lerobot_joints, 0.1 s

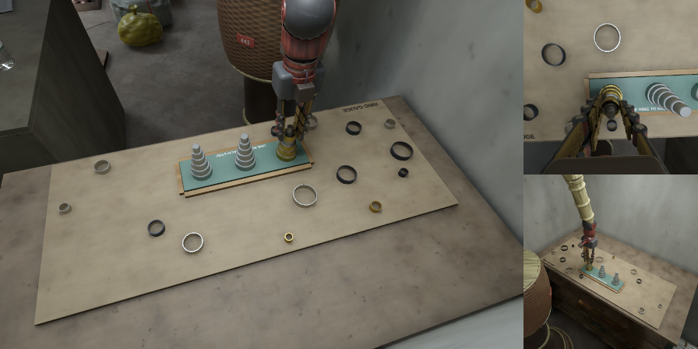R joints -34 22 43 95 0 19 -14, 433 271 114, 0 0 -100, 73 -68 0, 31. Torso joints 417. Camera 887 446 635, -50 -27 -83, -51 86 3
{"j1.pos": -33.8, "j2.pos": 21.9, "j3.pos": 43.4, "j4.pos": 95.5, "j5.pos": 0.2, "j6.pos": 18.7, "j7.pos": -13.5, "grip.pos": 24, "t1.pos": 417.1}

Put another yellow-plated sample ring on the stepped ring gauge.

{"j1.pos": -33.9, "j2.pos": 22.8, "j3.pos": 43.7, "j4.pos": 94.9, "j5.pos": 0.3, "j6.pos": 18.1, "j7.pos": -13.5, "grip.pos": 17, "t1.pos": 417.1}
